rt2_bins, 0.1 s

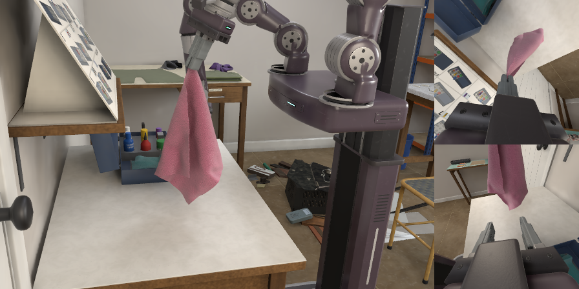R 385 -75 175, 19 91 -36, 98 -17 10, 57. L 434 138 412, 39 -8 -92, -54 79 -30, 2. Base. Camera 612 1099 574, -23 -91 -35, -97 23 3

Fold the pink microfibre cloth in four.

0 127 130 126 131 130 127 101 128 128 127 134 126 117 253 128 128 128
